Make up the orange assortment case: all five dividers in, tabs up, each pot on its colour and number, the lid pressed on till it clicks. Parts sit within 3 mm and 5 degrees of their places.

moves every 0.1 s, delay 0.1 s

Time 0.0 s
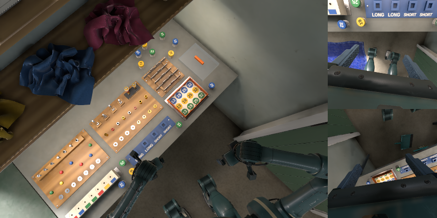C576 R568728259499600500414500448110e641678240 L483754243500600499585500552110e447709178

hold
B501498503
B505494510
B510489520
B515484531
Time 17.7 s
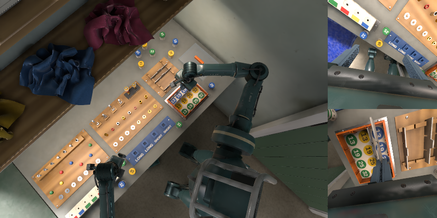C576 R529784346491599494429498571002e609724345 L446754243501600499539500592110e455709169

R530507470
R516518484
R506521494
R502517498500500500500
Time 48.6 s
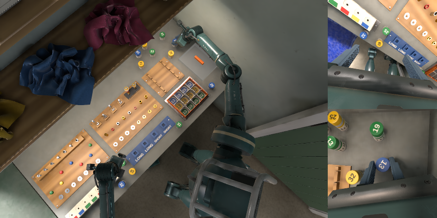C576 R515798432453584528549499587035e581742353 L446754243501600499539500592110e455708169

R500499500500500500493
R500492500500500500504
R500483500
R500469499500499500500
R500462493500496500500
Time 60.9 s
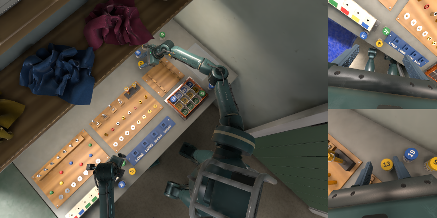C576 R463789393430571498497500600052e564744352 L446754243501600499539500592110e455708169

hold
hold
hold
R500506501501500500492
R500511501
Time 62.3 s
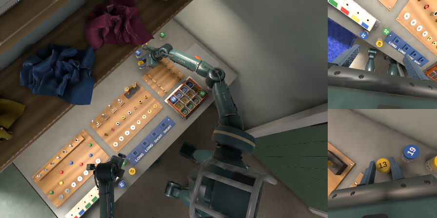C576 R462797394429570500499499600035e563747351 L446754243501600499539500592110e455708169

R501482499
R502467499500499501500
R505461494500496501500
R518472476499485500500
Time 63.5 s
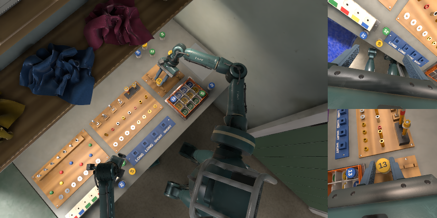C576 R496783353457571445420498560035e589737352 L446754243501600499539500592110e455708169

R547500450499465499500
R544501454500467500500
R538501461500471500500
R527501472499479500500
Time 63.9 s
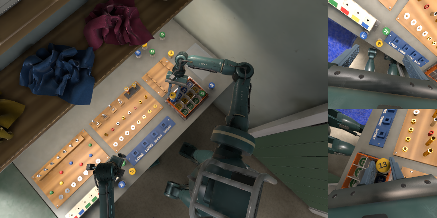C576 R514783333487572431401499517035e594735351 L446754243501600499539500592110e455708169

R517501483499487500500
R508500492
R503500497500498499500
R500500500
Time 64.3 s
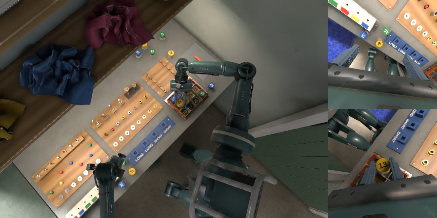C576 R521783327499571430400499500035e595734351 L446754243501600499539500592110e455708169

hold
R499501500
R500507500500500501500
R500516500
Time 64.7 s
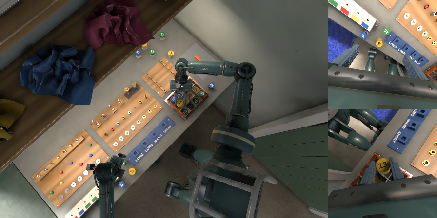C576 R521784327500571430400500500035e594735351 L446754243501600499539500592110e455708169

R500523501
R499527500
R499522500
R500515500
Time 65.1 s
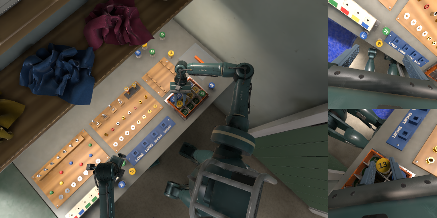C576 R520793327500571429400499500035e593737351 L446754243501600499539500592110e455708169

R501507500
R500502500
hold
hold
hold
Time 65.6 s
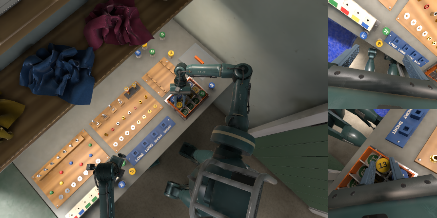C576 R521796327500571430400499500035e593738351 L446754243501600499539500592110e455708169

R500500500500500500510 L505500494
R500498500500500500509 L511500486
R500488500 L520500473
R498478497500500500508 L528500462
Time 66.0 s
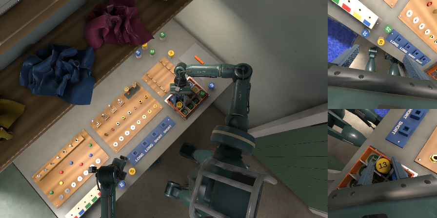C576 R520794327499571430400499500044e593737351 L451754237500600500539500592110e456709163

R489478484501499500500 L534500455
R478484469502498500500 L536500453e512500452
R470492458502497500500 L536501452
R467497454502497500500 L536501453
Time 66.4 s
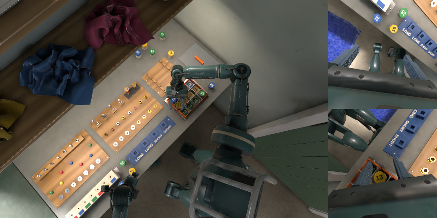C576 R512787316501573431400499497052e587740352 L465754217500600500539500592110e460709143

R465498451503496500500 L533500457
R464498451503497500500 L528500463
R465498452502497500500e451516495 L520500474
R465499452502497501500 L512500484
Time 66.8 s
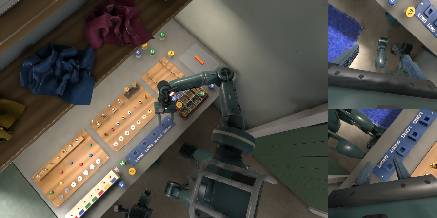C576 R497786295505575434400500492052e568749351 L477754202500600500539500592110e467712129

R465499452503497501500 L505500493
R465499451503497501500 L502500497500500499500
R464498452502497501500
R465498452502497500500
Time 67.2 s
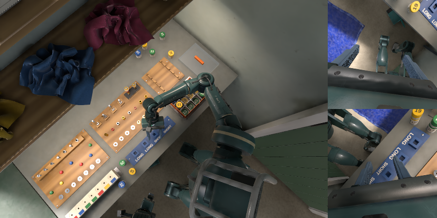C576 R482786275507578438401499487052e545754344 L478754200501600500539500592110e468712127

R465498452503497500500
R465498451503497501500
R465499451502497501500
R465499452502497501500
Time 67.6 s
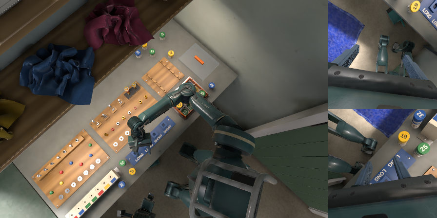C576 R468785254510580441402499482052e523754329 L478754200501600500539500592110e468712127

R464499452503497501500
R464498452503497501500
R464498452502496501500
R465499453502496502500
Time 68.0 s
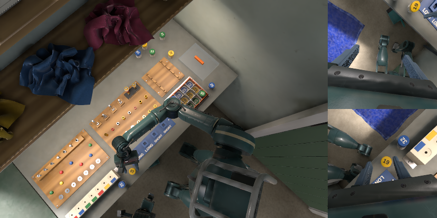C576 R453784233513583445403500477052e506750308 L478754200501600500539500592110e468712127

R468502457502497502500
R473506464502498501500
R484513479
R494516494
